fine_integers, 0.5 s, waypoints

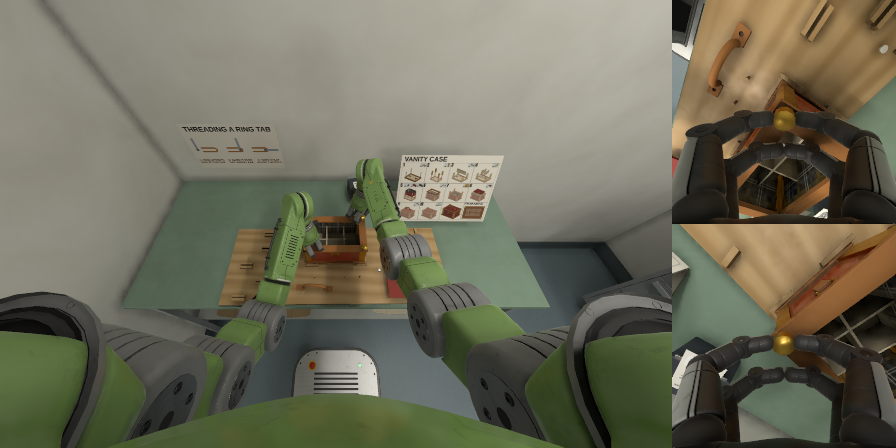R 642 -92 133, 4 5 -100, -77 64 0, 17, tips 19 -17 131, 18 17 131, -18 8 127, -18 -8 127. L 503 94 131, 3 -6 -100, 84 55 0, 17, tips 19 17 130, 18 -17 131, -18 -7 127, -18 8 128. Base. Head 0 56. Camera 106 0 875, 56 0 -83, 0 -100 0
64208,-9212,13257,-13121,27877,481,1740,1867,-1674,13055,1842,1666,13077,-1842,778,12682,-1842,-773,12681,50287,9422,13124,14700,27114,-518,1726,1886,1660,13046,1842,-1666,13083,-1842,-673,12731,-1842,774,12762,0,0,0,7,9775

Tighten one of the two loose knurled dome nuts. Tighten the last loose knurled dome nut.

64929,-10991,13255,2937,30624,-40,325,1874,-1590,12961,1842,1285,12887,-1842,1178,12882,-1842,-1173,12881,48317,9442,13033,26921,15520,-1034,301,1887,1552,13053,1842,-1348,12988,-1842,-1165,12939,-1842,1174,12862,-7,-5,1,34,9776
